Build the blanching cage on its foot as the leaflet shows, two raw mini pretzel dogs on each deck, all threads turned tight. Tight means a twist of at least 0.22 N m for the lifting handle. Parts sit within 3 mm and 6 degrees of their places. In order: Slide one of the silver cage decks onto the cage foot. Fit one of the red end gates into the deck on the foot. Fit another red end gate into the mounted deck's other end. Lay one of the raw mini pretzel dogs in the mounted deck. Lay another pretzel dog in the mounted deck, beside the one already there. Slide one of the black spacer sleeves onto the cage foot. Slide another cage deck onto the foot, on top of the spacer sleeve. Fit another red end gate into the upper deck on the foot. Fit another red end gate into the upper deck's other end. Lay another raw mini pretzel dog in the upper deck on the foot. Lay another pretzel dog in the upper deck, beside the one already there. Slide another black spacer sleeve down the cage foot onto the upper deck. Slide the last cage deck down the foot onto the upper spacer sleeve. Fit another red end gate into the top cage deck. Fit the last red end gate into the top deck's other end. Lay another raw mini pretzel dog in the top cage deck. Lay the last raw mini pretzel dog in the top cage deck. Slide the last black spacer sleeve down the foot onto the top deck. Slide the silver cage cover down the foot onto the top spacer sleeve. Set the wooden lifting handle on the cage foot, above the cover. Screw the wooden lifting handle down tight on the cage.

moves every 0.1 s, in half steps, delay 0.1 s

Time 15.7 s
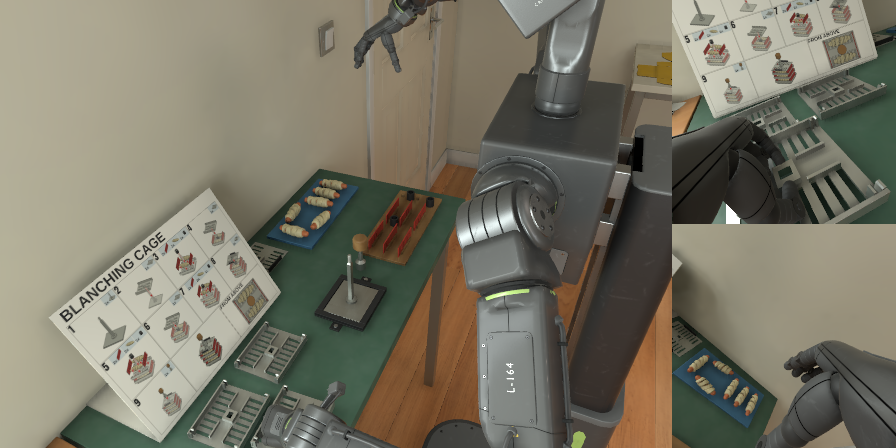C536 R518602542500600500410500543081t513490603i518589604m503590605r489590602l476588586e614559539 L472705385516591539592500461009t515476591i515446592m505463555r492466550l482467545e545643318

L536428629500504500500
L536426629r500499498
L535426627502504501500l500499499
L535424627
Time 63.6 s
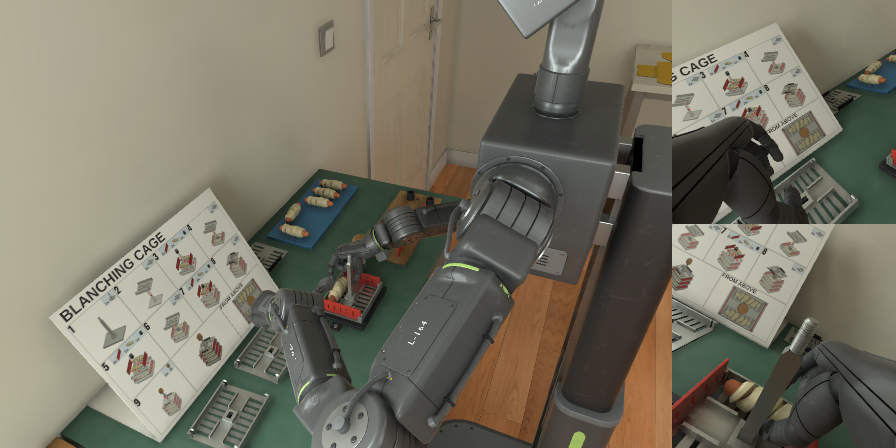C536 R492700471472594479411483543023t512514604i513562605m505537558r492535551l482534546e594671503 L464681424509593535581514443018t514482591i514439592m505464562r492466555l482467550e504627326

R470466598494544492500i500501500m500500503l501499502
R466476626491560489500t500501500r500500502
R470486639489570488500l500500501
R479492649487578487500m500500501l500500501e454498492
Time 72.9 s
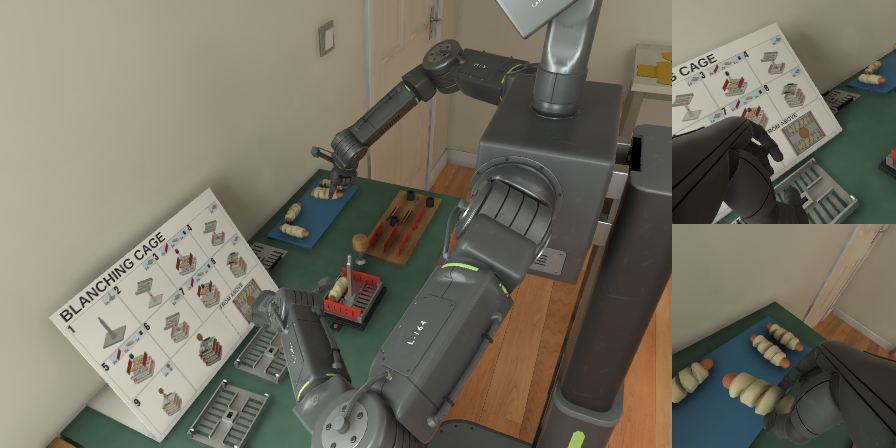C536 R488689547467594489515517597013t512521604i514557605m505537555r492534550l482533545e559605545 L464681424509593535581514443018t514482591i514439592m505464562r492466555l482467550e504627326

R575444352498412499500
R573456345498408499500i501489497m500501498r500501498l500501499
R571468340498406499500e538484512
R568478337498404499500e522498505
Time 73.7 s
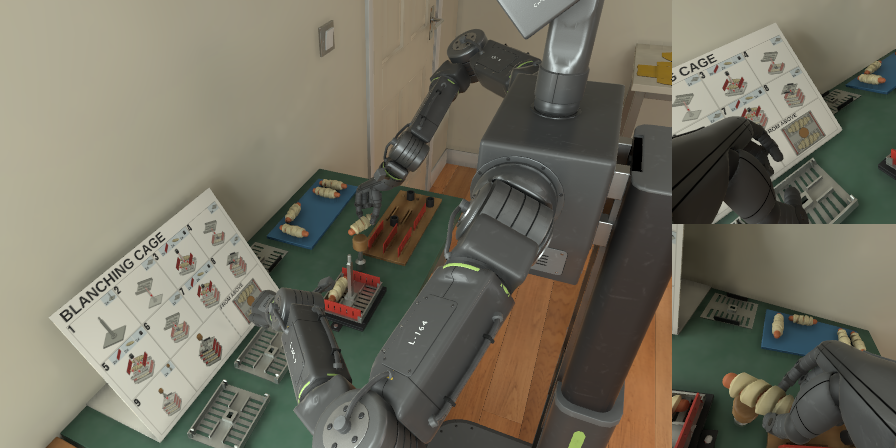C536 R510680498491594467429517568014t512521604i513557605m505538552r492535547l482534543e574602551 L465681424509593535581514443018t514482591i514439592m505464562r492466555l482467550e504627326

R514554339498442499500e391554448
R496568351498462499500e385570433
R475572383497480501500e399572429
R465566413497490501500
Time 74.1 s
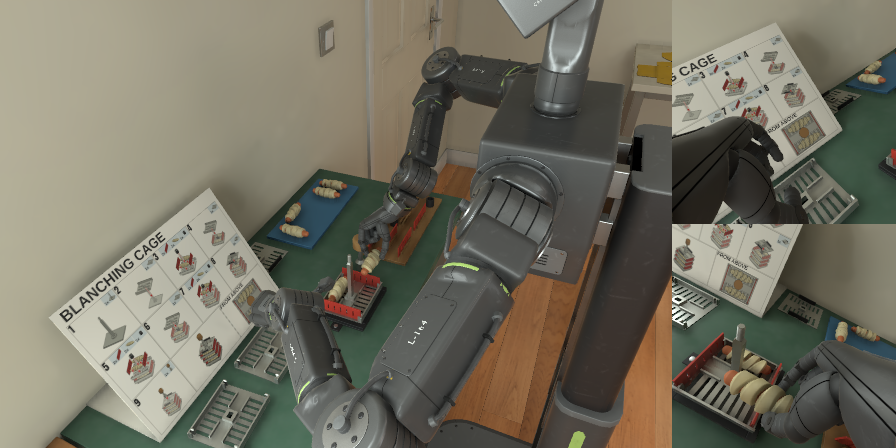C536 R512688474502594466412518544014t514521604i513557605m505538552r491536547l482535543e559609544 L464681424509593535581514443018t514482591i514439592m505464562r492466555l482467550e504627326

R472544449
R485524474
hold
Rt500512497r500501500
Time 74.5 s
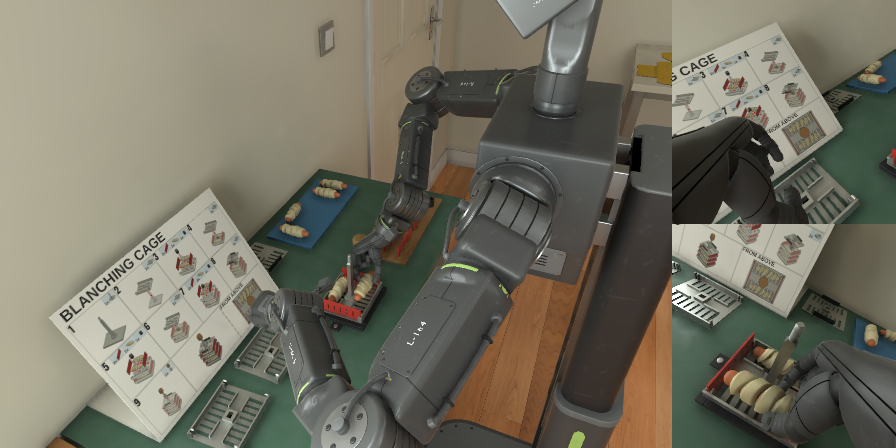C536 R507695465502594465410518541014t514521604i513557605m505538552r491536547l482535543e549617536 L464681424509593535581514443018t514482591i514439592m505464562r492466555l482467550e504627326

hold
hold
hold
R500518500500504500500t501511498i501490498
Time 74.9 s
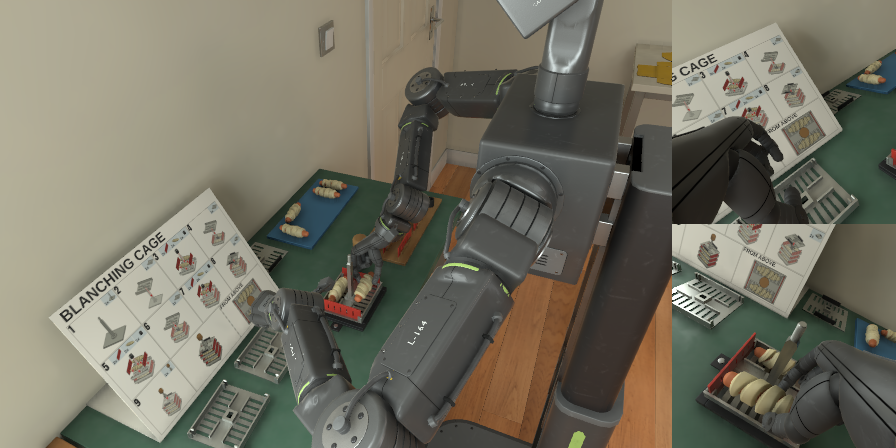C536 R507695465502594465410517541014t513521604i513557605m505538552r491536547l482535543e549618535 L464681424509593535581514443018t514482591i514439592m505464562r492466555l482467550e504627326

R497536501500506500500t501509498i500492498
R497546501t501507498i500493498m500500501
R499542502t501506499i501494499r500500501
R502528501t501506499i501495499m500499502r500499501l501500501
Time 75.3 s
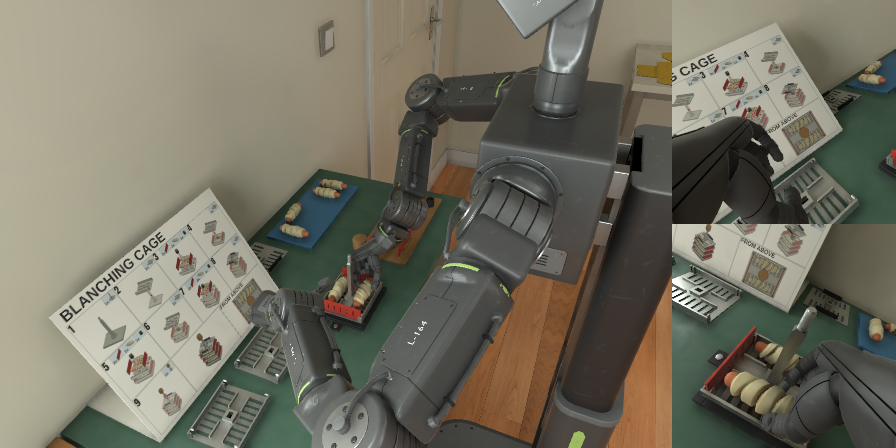C536 R506700465502594465411518543014t513521604i512557605m505538553r491536547l482535543e549621534 L464681424509593535581514443018t514482591i514439592m505464562r492466555l482467550e504627326

Rt500505499m500499502r500499502l501499502
Ri500495499m500499502
Rm500500502r500499502
Rt500504499i500496499m500500502l500500501
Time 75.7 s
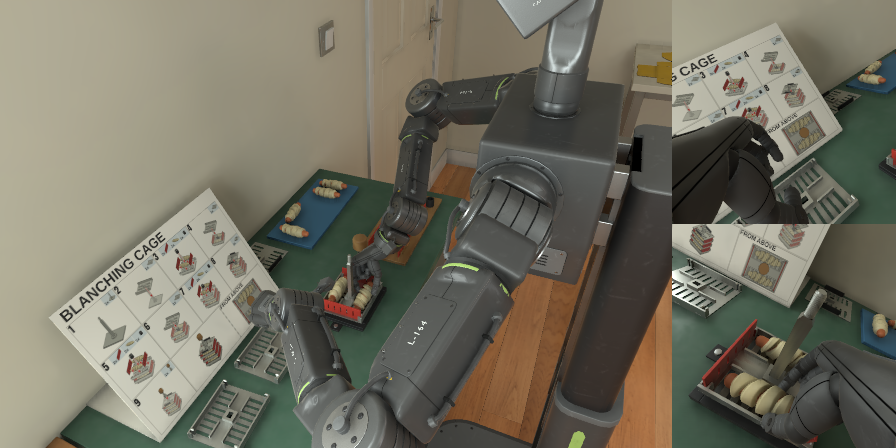C536 R506703465501594465412518543014t513520604i513558605m505537555r491535549l482534545e549624534 L464681424509593535581514443018t514482591i514439592m505464562r492466555l482467550e504627326

Rl500500501
Rt500503500i500497500
Rt500501500i500499500
Rt500499500i501500500m500500499l500500499
Rt500499500i500501500
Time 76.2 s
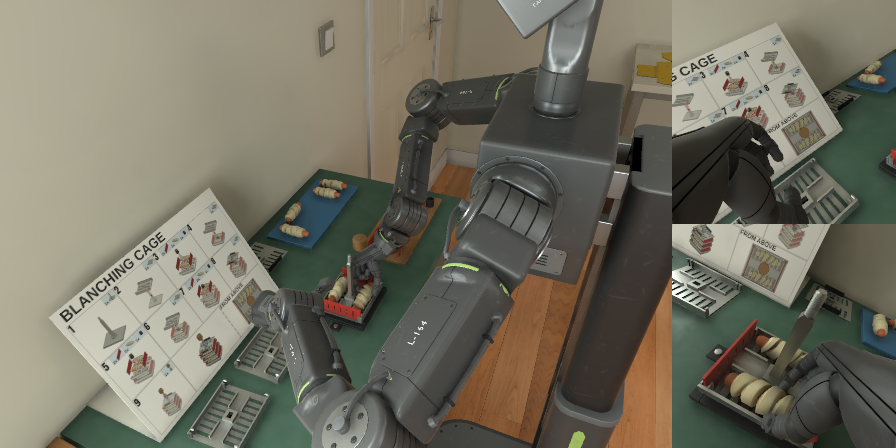C536 R506703465501594465412518543015t512520605i512558606m505537556r491534550l482534546e549624534 L464681424509593535581514443018t514482591i514439592m505464562r492466555l482467550e504627326

Rt500498500i500502500
Rt500498500i500503500
Rt500497500m500500501l501500501
Ri500502500m500500502r500500501
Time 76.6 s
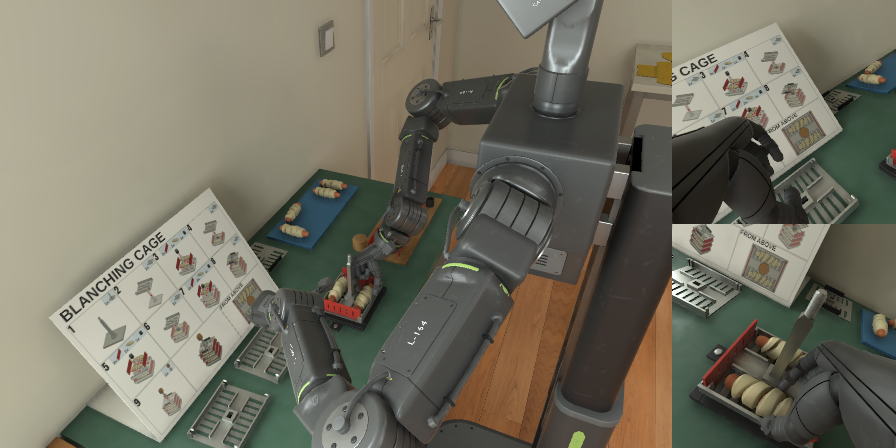C536 R507703465501594465412518543018t512518605i512560606m505537556r491534550l482534545e549624534 L464681424509593535581514443018t514482591i514439592m505464562r492466555l482467550e504627326

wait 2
R502498501
R502488501e494488500
R503474503
R514458515m500500502r500500502l500500501
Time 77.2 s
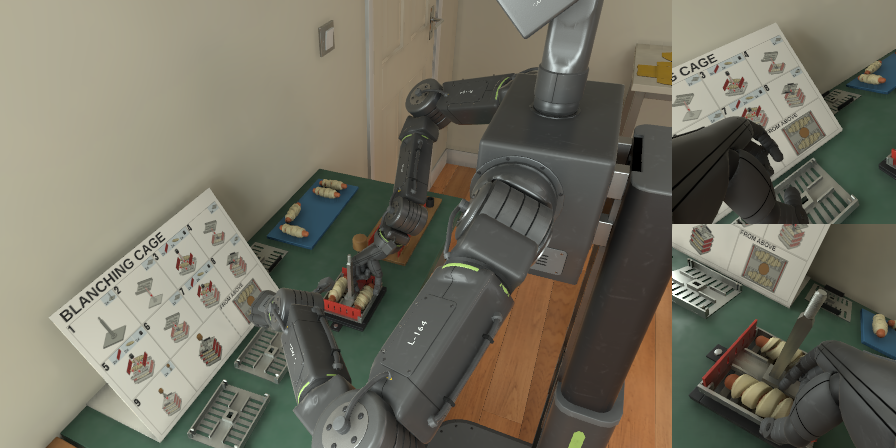C536 R506703465501594465412518543021t512516605i513562605m505537557r491534551l482534546e549623534 L464681424509593535581514443018t514482591i514439592m505464562r492466555l482467550e504627326

R527446534m500500503l500500502
R549444562501496503500m500500504l500500502e563448558
R566448587500490506500r500500502
R575456606499486508500l500500501e652458583
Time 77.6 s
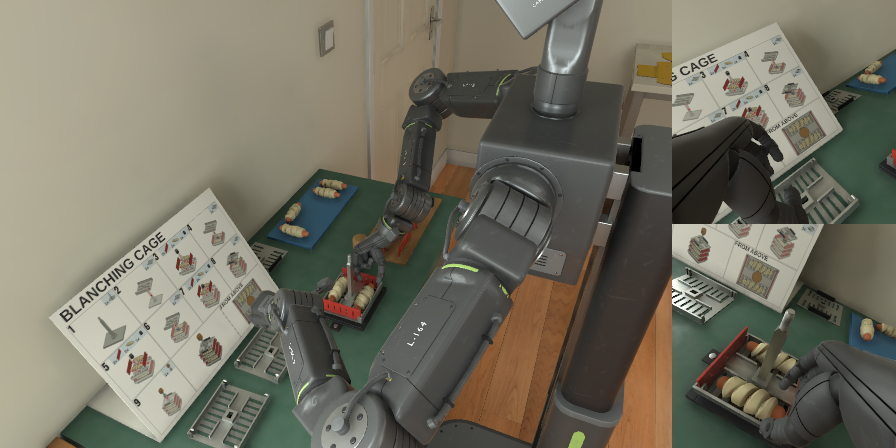C536 R509695469501594465411517543021t512516605i513562605m505537560r491534553l482534547e553618538 L464681424509593535581514443018t514482591i514439592m505464562r492466555l482467550e504627326

R576466617497482510500l500500501e691468579
R568474627497480510500r500500501e706474558
R560482633497480510500r500499501e702468538
R549490640496480511500l500499501e682468515
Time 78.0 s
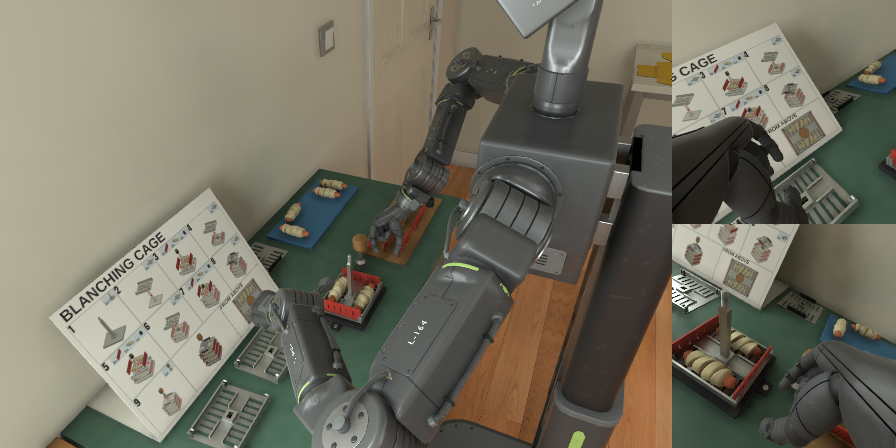C536 R520689486500593464407513535021t512516605i512562606m505537562r492534555l482534549e578612551 L465681424509593535581514443018t514482591i514439592m505464562r492466555l482467550e504627326

R538496643496480511500e653466501
R529502644496478511500e618468494
R520506641496478511500e578474492
R511508628496482511500
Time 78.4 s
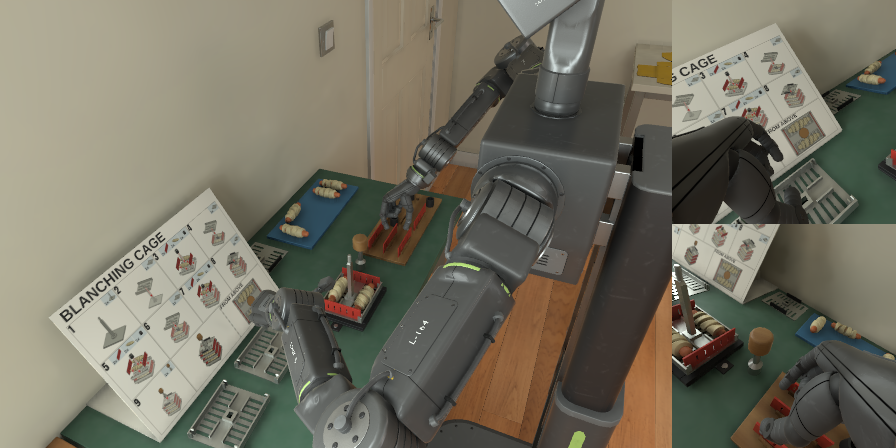C536 R527689508500593462403509524021t512516605i512562606m505537562r492533555l482533550e605607552 L465681424509593535581514443018t514482591i514439592m505464562r492466555l482467550e504627326

R504510611497486510500
R501510599499488508500
R501518601499488508500
R502526612498488508500
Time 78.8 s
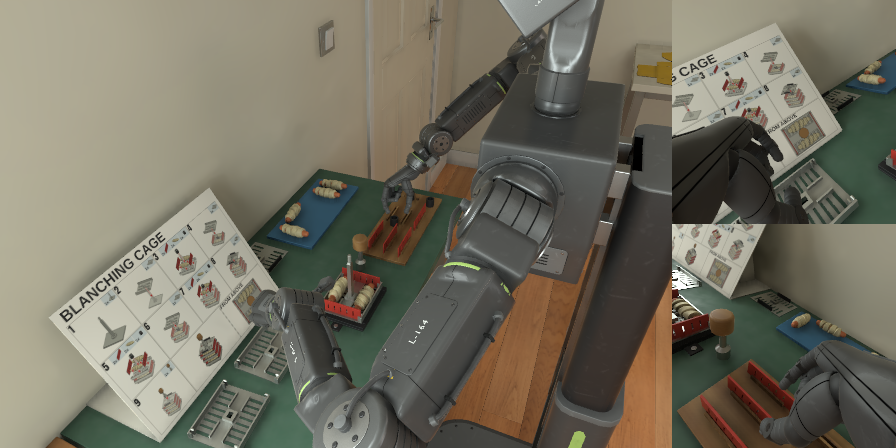C536 R529691526499592460401505515021t512516605i512562606m505537562r492533555l482533550e609603552 L465681424509593535581514443018t514482591i514439592m505464562r492466555l482467550e504627326

R503530613495488509500
R505530602497490510500
R503524575498492508500
hold
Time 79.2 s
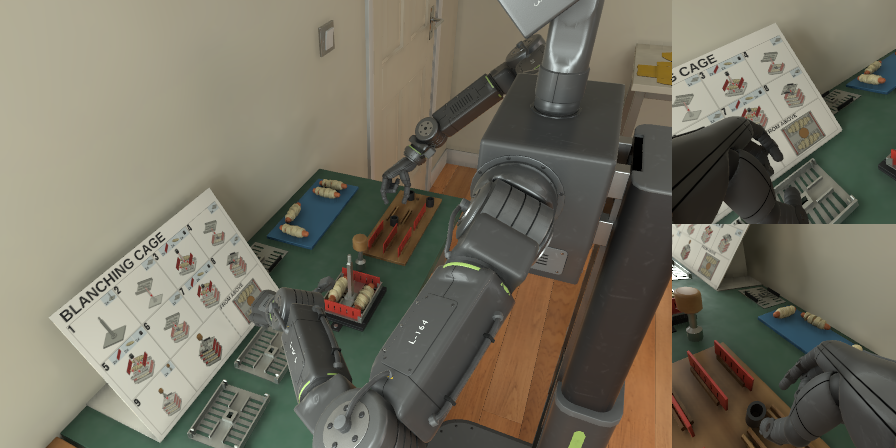C536 R529695544499591458400502508021t512516605i512562606m505537562r492533555l482533550e609608552 L465681424509593535581514443018t514482591i514439592m505464562r492466555l482467550e504627326

hold
R501500503
hold
hold
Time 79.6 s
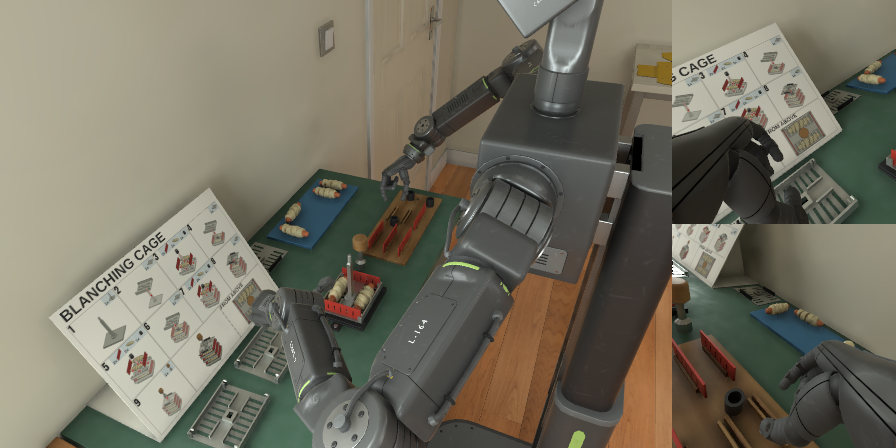C536 R529697549498591458400500506021t512516605i512562606m505537562r492533556l482533550e607610552 L465681424509593535581514443018t514482591i514439592m505464562r492466555l482467550e504627326

R502502494t500501500i500499500
R498514466
R497526438
R496536427e499524496
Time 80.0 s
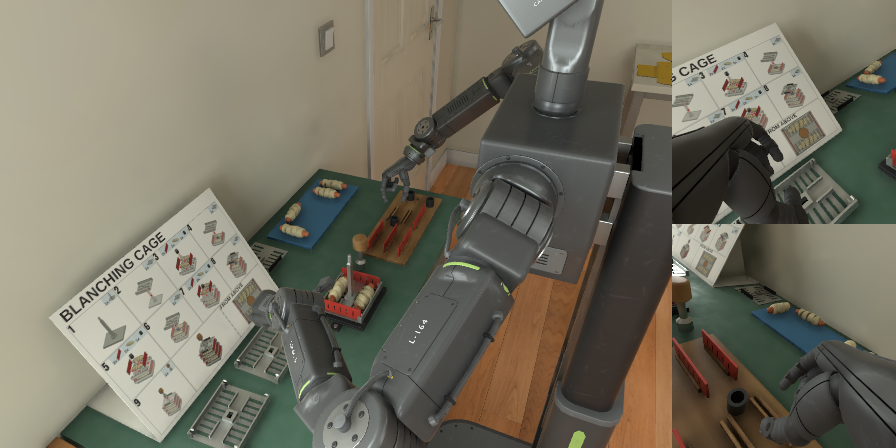C536 R529698547498591458400500506020t512516605i513562606m505537562r492533555l482533550e607610552 L465681424509593535581514443018t514482591i514439592m505464562r492466555l482467550e504627326

R497538438
R500538460
R500536479
R501526492
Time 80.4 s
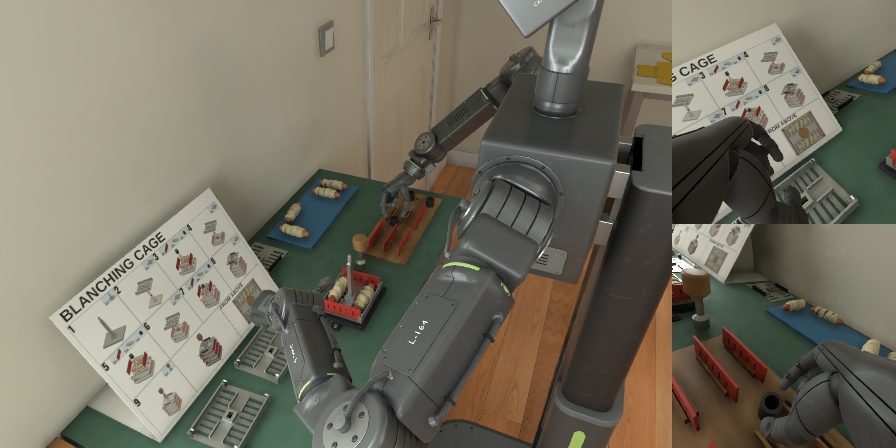C536 R529704538498591458400500506020t512517605i513562606m505537562r492533555l482533550e606614551 L465681424509593535581514443018t514482591i514439592m505464562r492466555l482467550e504627326

R501514496
hold
Rt500499500
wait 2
Rt500504500i500494500
hold
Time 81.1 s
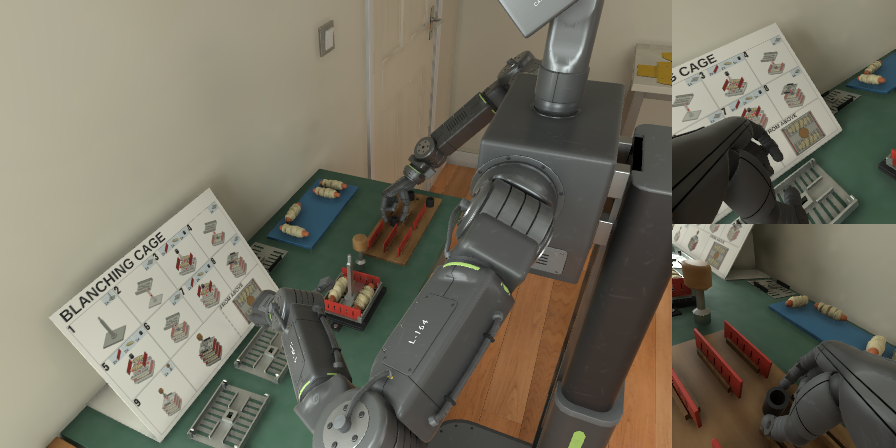C536 R528707538498591458400500506018t513519604i513562606m505537562r492533555l482533550e605616551 L465681424509593535581514443018t514482591i514439592m505464562r492466555l482467550e504627326

Ri500494500
Rt499504500i500494500
Rt500504500i501494500
Rt500501500i500497499
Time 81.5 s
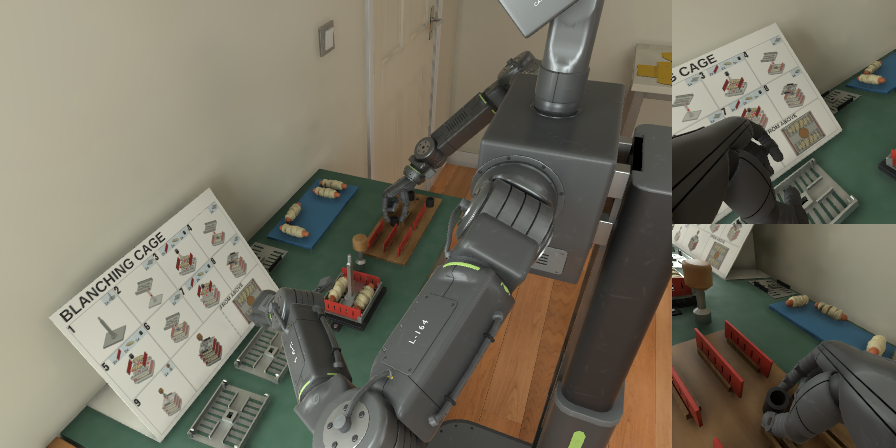C536 R528707537498591458400500506012t513521604i513555606m505537562r492533555l482533550e605616551 L465681424509593535581514443018t514482591i514439592m505464562r492466555l482467550e504627326

Rt500505499i501494498m500500499r500500499
Rt500507498i501494498m500500497r500500497l501500498
R503490499t500508498i501494498
R502472501t500507499m500500497
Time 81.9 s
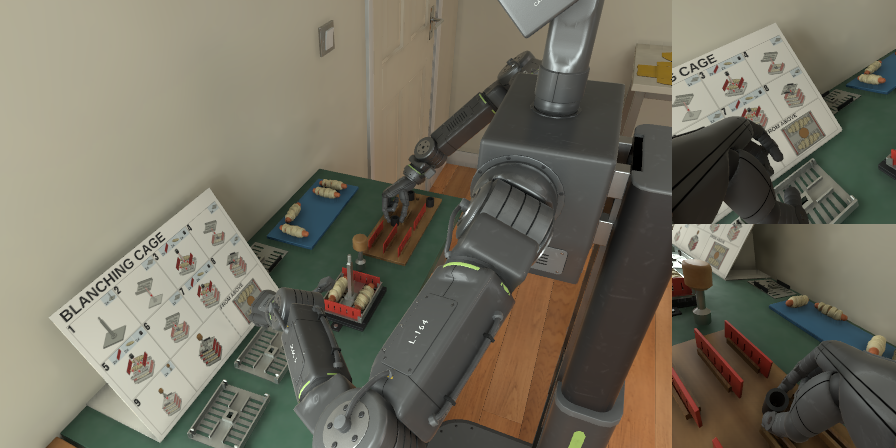C536 R528707538498591458400500506011t513522605i513553605m506537561r492533554l482533549e605616551 L465681424509593535581514443018t514482591i514439592m505464562r492466555l482467550e504627326

R494446487499494502500t500505499i500495499m500500497r500500498l500500498
R481422467499484502500m500500498r500501498
R463410433500468500500l500501499
R443408404500452500500t501505499
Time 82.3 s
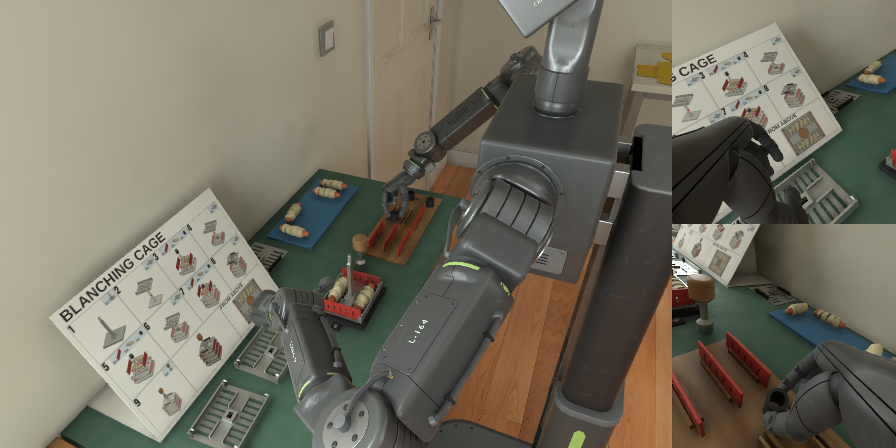C536 R528701536498591458400500504011t513522604i513553606m506537557r492534552l482533547e607613551 L465681424509593535581514443018t514482591i514439592m505464562r492466555l482467550e504627326

R429414380500440500500
R420422369500430500500
R416428363500424500500t501506499e372496500
R413432360500420500500t501507498i501493498r500501499l500500499
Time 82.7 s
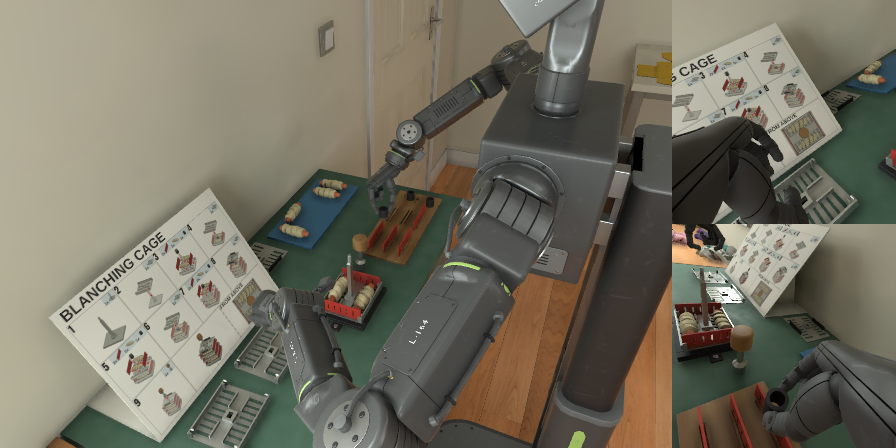C536 R518687520510591459403500475011t513522604i513553606m506537557r492534551l482534546e598610553 L465681424509593535581514443018t514482591i514439592m505464562r492466555l482467550e504627326

R411434360500420500500t501506499i501494499m500500499
R411436360500420500500i501494498
R411438360500424500500t500505499i501495499e327500442
R412442362500430500500e332496427
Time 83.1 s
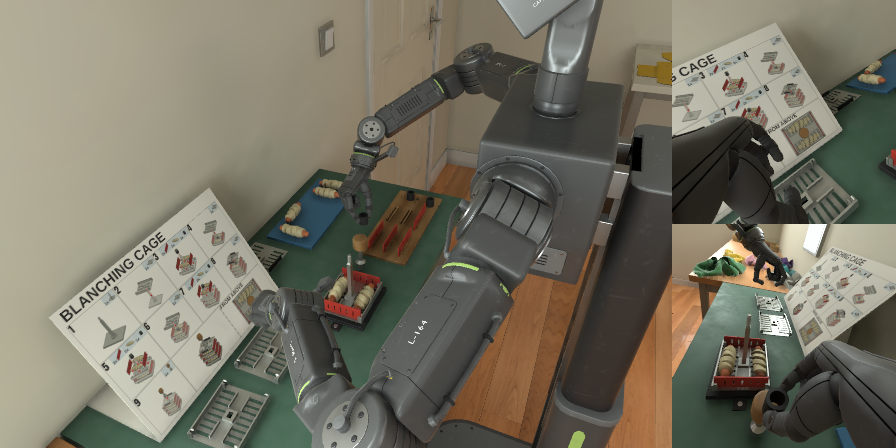C536 R504677499527591467422500437010t513522604i513553606m506537556r492535550l482534545e575610550 L464681424509593535581514443018t514482591i514439592m505464562r492466555l482467550e504627326

R417450372499440502500t500506499m500500501e346496417
R431462389499452502500i501493498
R449474416499466502500t501507499m499500500
R472486451m500500499
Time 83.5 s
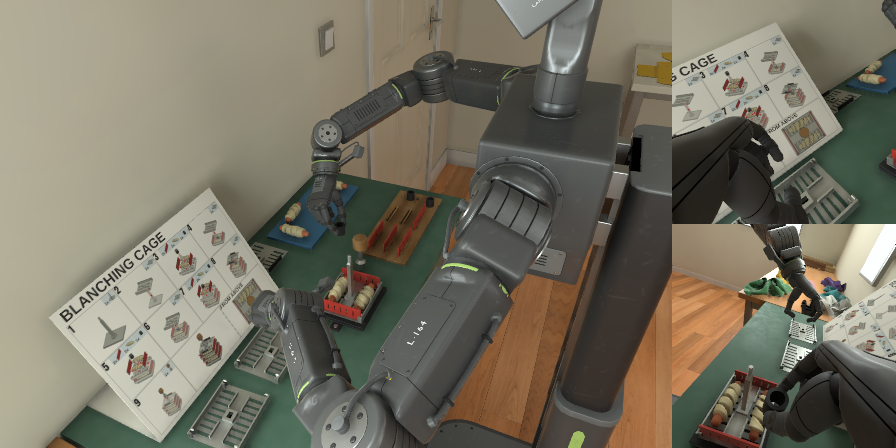C536 R491669479537591479449500414010t513522605i513554606m506537557r492535550l482534545e550609539 L464681424509593535581514443018t514482591i514439592m505464562r492466555l482467550e504627326

hold
Rt501505499i501495499
Ri500495499
Rm500500501
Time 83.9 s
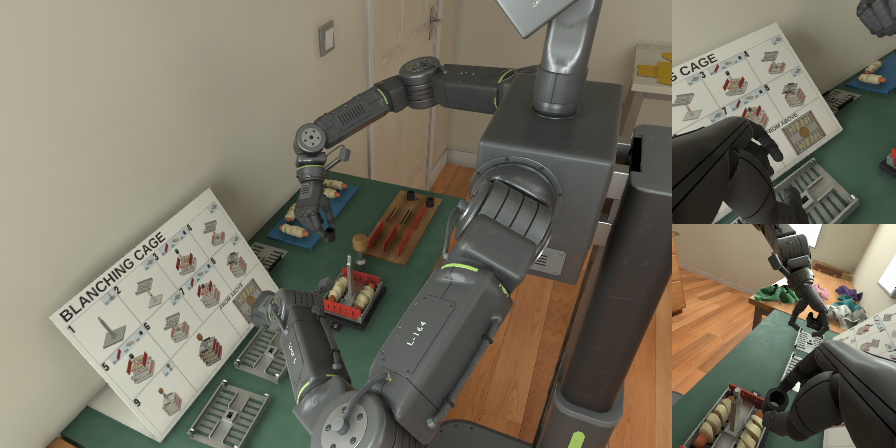C536 R487667473538591482457500410010t513522605i513553606m506537556r492535550l482534545e543610533 L464681424509593535581514443018t514482591i514439592m505464562r492466555l482467550e504627326

hold
Rl500500501
hold
hold
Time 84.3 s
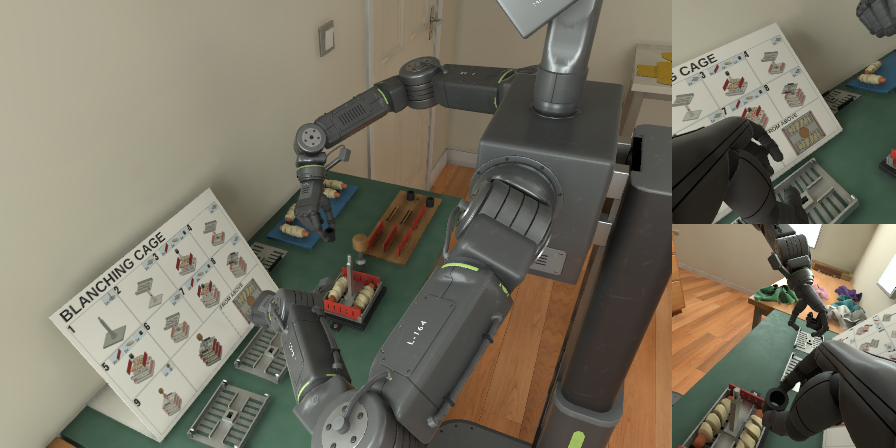C536 R487668473538591482456500410010t513522605i513554606m506537557r492535550l482534546e543610533 L464681424509593535581514443018t514482591i514439592m505464562r492466555l482467550e504627326

R503498503
hold
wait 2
R533508475502498501500
R561516455
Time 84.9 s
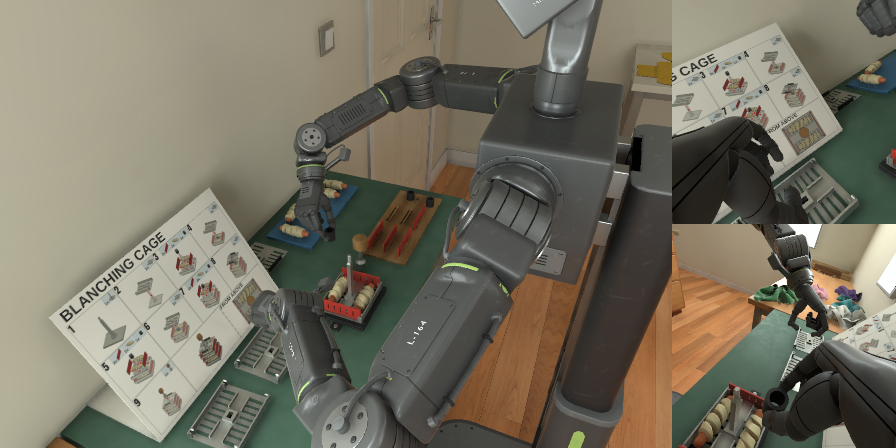C536 R487667473538591482456500410010t513522605i513554606m506537557r492535550l482534546e544610533 L464681424509593535581514443018t514482591i514439592m505464562r492466555l482467550e504627326

R570524447e517502514
R558528458e510506508
R535534476
R518540489
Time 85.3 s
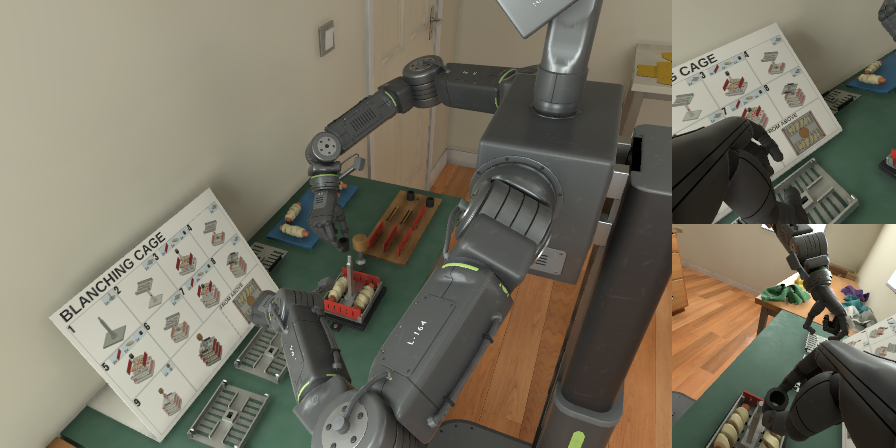C536 R495671466538591483457501410010t513522605i513554606m506537557r492535550l482534546e546610535 L465681424509593535581514443018t514482591i514439592m505464562r492466555l482467550e504627326

R508550496
R504562499
R504582501
R504598499e495554477
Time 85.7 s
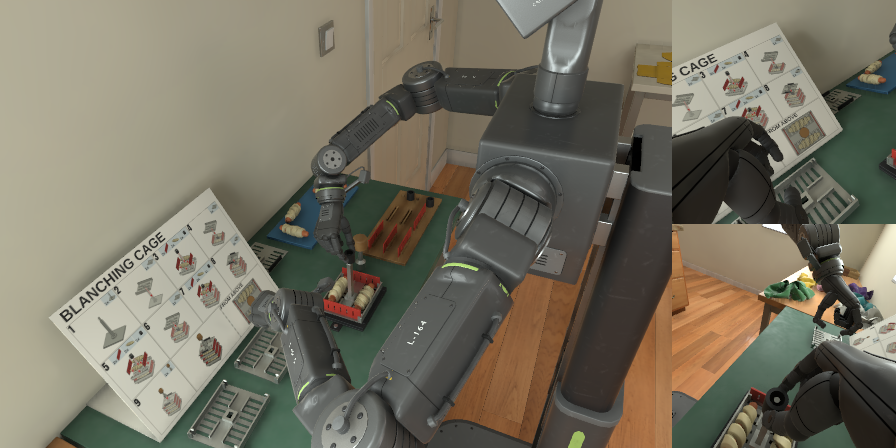C536 R497678465538591483457501410010t513522605i513554606m506537557r492535550l482534546e546614534 L464681424509593535581514443018t514482591i514439592m505464562r492466555l482467550e504627326

R504606501e494556473
R504604501
R504586501
R504564501t499505499i501493498
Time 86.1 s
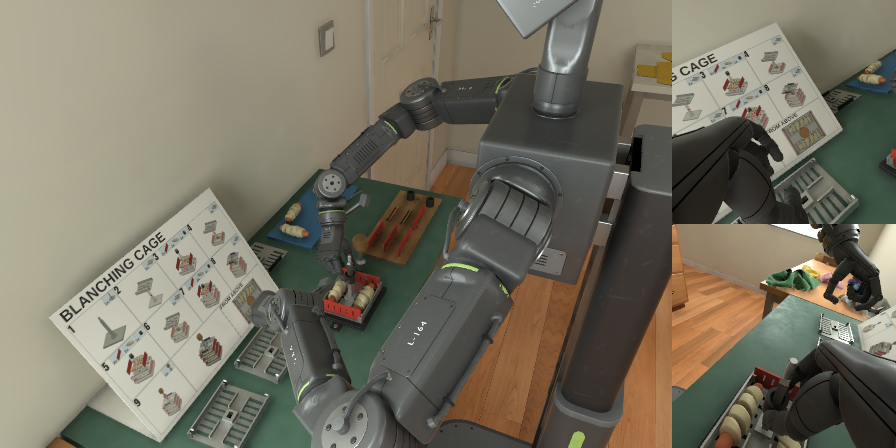C536 R497694465538591482457500410010t513523605i513554606m506537557r492535550l482534546e545623530 L464681424509593535581514443018t514482591i514439592m505464562r492466555l482467550e504627326

R504538501
Rt500506499i501492498m500500499l501500499
Rt501505498i501493498
Rt501504499i501494499
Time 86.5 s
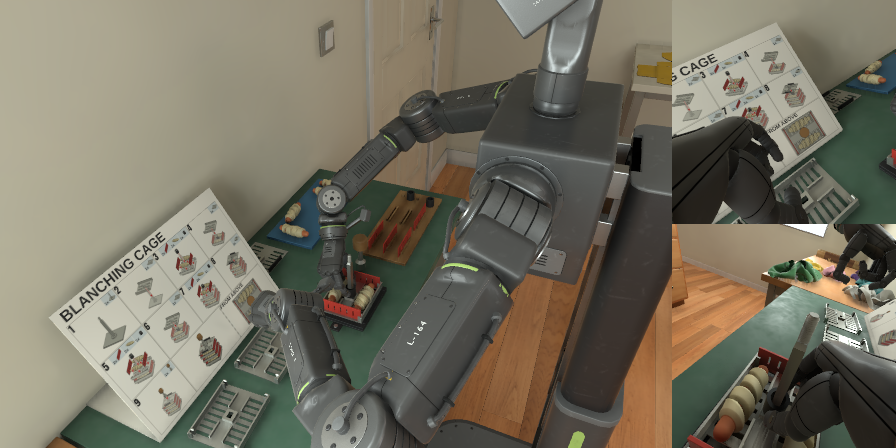C536 R497702465538591483457501410010t512523605i513554606m506537557r492535550l482534546e545628528 L464681424509593535581514443018t514482591i514439592m505464562r492466555l482467550e504627326

Rm500500501
Rl500500501
R504498501t501503500i501495499
Rt500501500i500498500m500500499l501500500
R504496501t500499500i500501500l500500499
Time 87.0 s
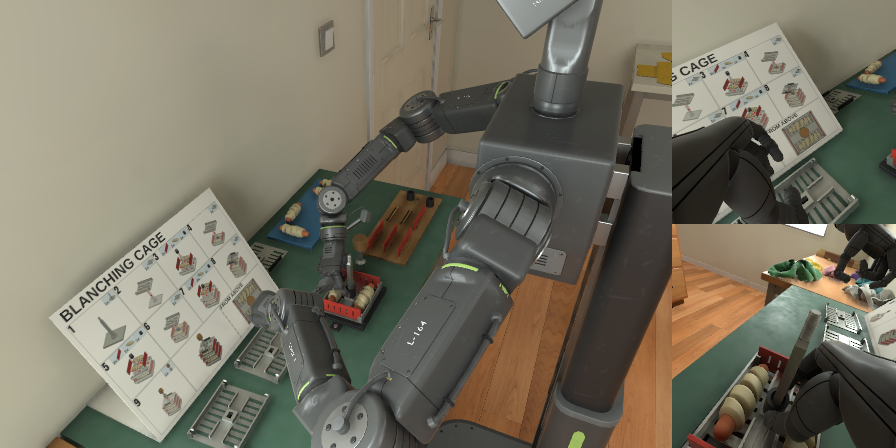C536 R497702465538591483457501410010t512523604i513554606m506537557r492535550l482534546e545628528 L464681424509593535581514443018t514482591i514439592m505464562r492466555l482467550e504627326

Rt500499500
R502492501t500498500i500502500
R502482501t500497500i500502500
R499468504t500494500i500506499m500500501r500500501l500500501
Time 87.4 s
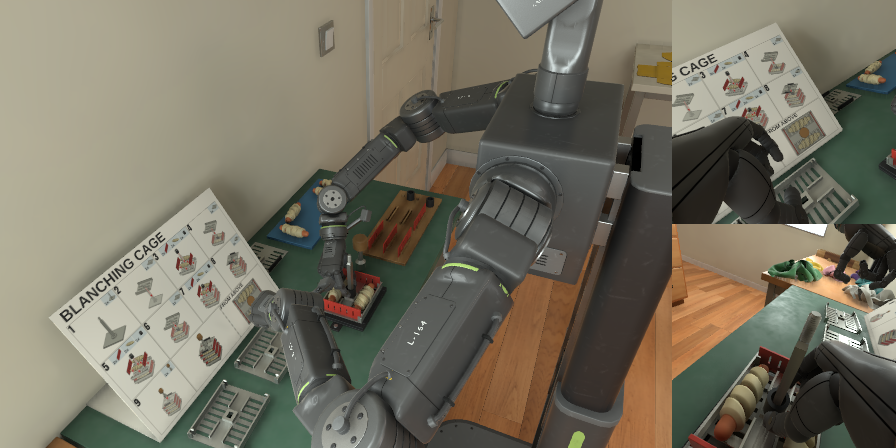C536 R497702465538591483457501410012t512522605i513556606m506537556r492535550l482534545e545628528 L464681424509593535581514443018t514482591i514439592m505464562r492466555l482467550e504627326

R488452519499506502500t500496500m500500504r500499502
R476438541499514504500m500500505r500499504 L500502500
R478426567496526505500i500501500m499500504r500499504l500500501e535454549 L482524492500494494500
R491424585496536507500m499500503l500500501 L462552481500488487500
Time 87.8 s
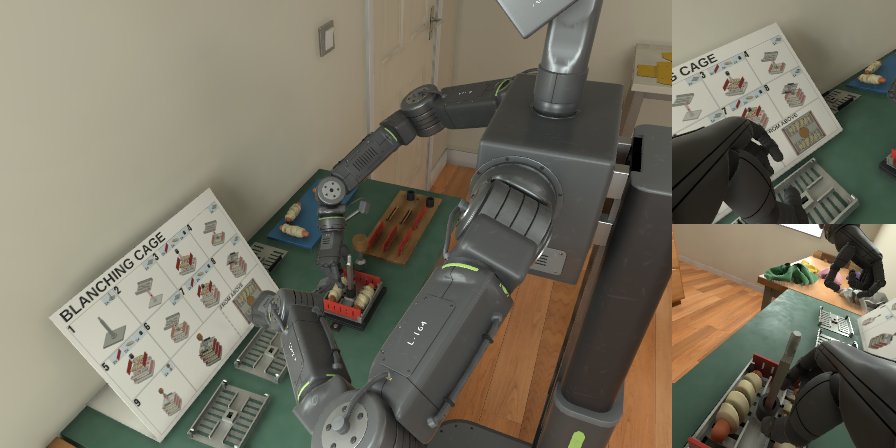C536 R496696467537591482455500411020t512517604i513562605m506537559r492534552l482534546e546625530 L464681424509593535581514443018t514482591i514439592m505464562r492466555l482467550e504627326

R512428594496544507500l500500501 L443576473500478481500
R530438596495548509500m500500501r500500501l500500501 L436586469501474477500
R546450593495550509500l500500501 L440582470500474479500
R557462590497550510500l500500501e625462562 L450570473501478484500e487524527
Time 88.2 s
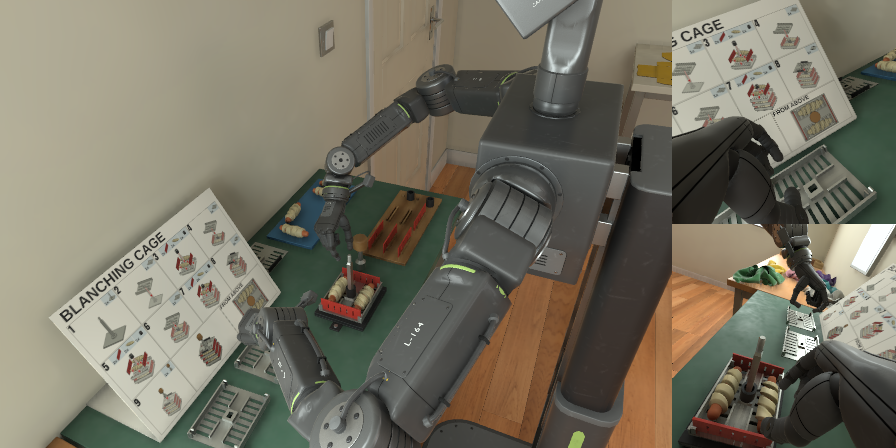C536 R495684480528592473437496422020t512517604i513562606m505536562r492534555l482534547e557617542 L457691421514592537586507450018t514482591i514439592m505464562r492466555l482467550e503630328

R566472587497550510500l501499502e628462552 L466546481
R575480587497548510500l501499502
R582488585497548510500
R586496585499546510500 L501502498
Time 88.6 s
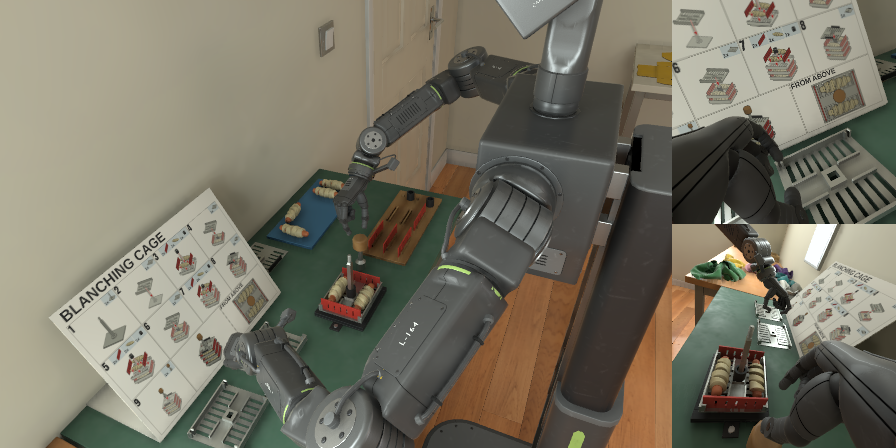C536 R504679494514593466419491442020t512517604i513562606m505536562r492534555l482533549e577611551 L450700417518591539591500458018t514482591i514439592m505464562r492466555l482467550e502633331

R584506578499540508500
R573512568500532506500
R550512546
hold
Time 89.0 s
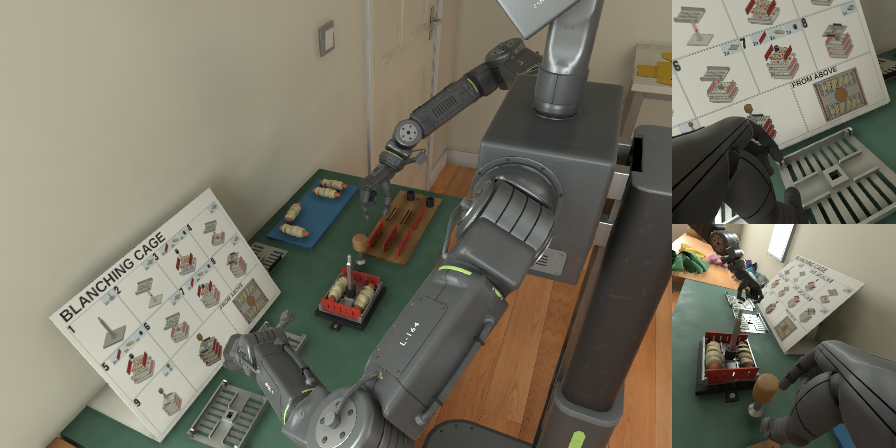C536 R516679507501593463408486463020t512517604i513562606m505536562r492534556l482533550e599608553 L450700417517591539591500459018t514482591i514439592m505464562r492466555l482467550e502634331

hold
hold
hold
hold
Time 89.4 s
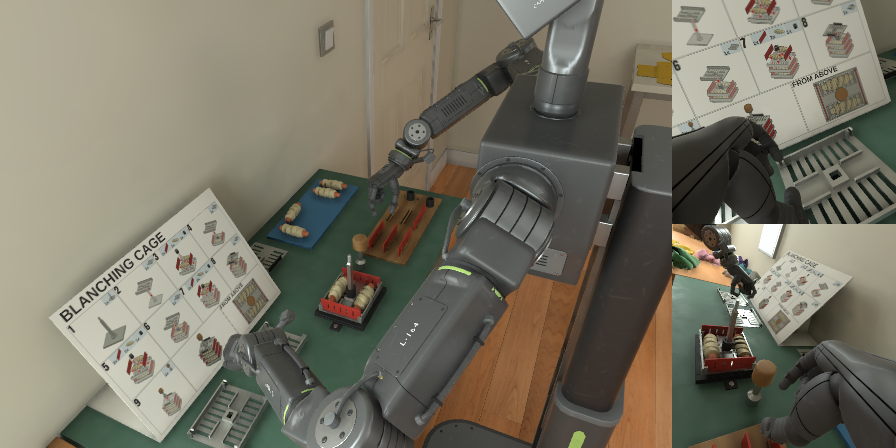C536 R519681510499593463407486466020t512517604i513562606m505536562r492534556l482533550e603608552 L450700417517591539591500459018t514482591i514439592m505464562r492466555l482467550e502634331

R503498499
hold
R501498498
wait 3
L515522532
L529542560
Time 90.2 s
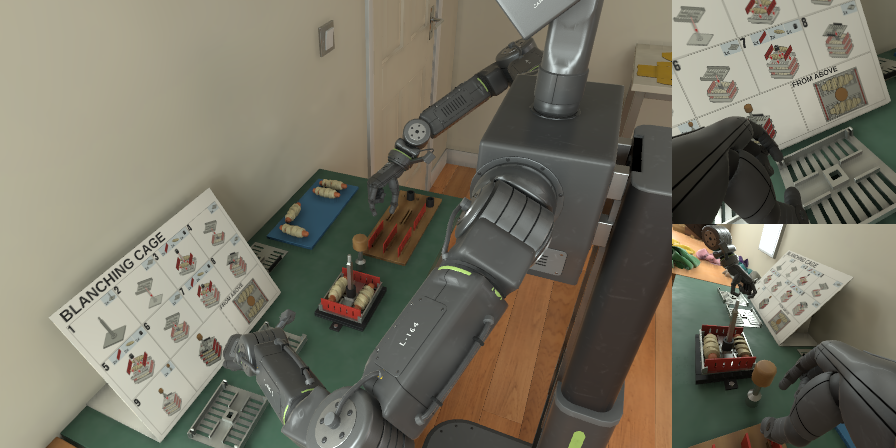C536 R519681510499593463407486466020t512517604i513562606m505536562r492534556l482533550e603608552 L450700417517591539591500459018t514482591i514439592m505464562r492466555l482467550e502634331

L535558574
L530556564500498500500
L520550542
L512542521
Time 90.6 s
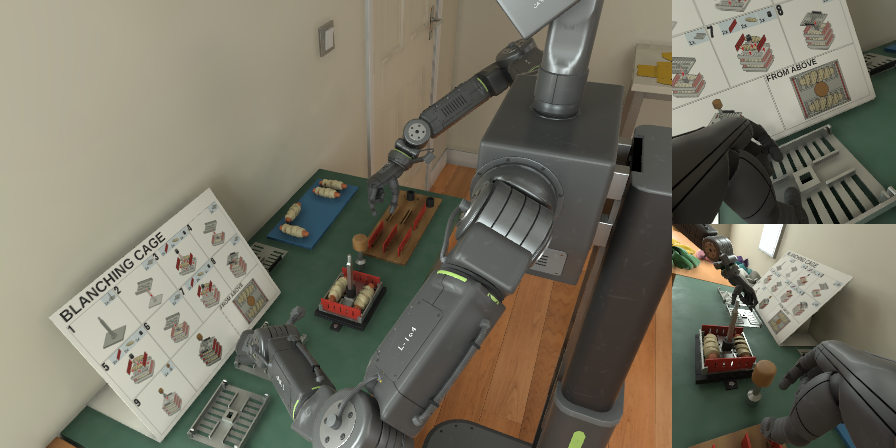C536 R519681510499593464407486466020t512517604i513562606m505536562r492534556l482533550e603608552 L454708426517591539591500459018t514482591i514439592m505464562r492466555l482467550e503643338

L506530506
R501498496 L504516501500500500500
L501506498
Li499500500
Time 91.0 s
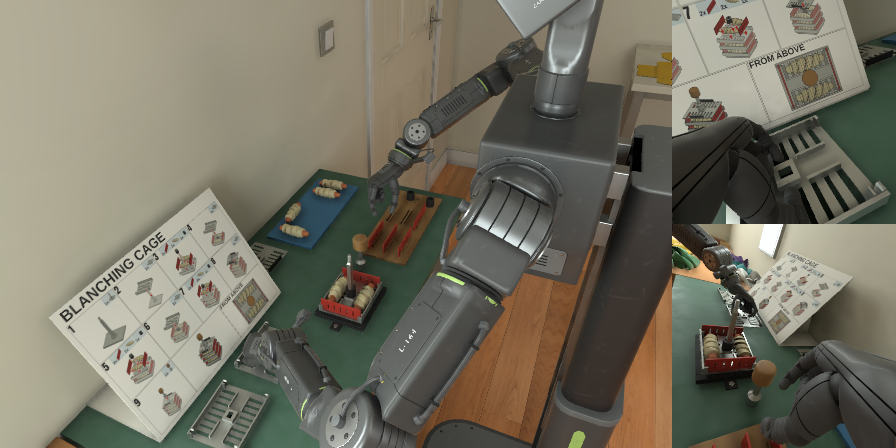C536 R519680510499593463407486466020t512517604i513562606m505536562r492534556l482533550e603608552 L455713429517591539591500459018t514482591i514439592m505464562r492466555l482467550e504647341

Li499501500
Lt499500500
Lt500497500i500503500
Lt500495500i500505500
hold
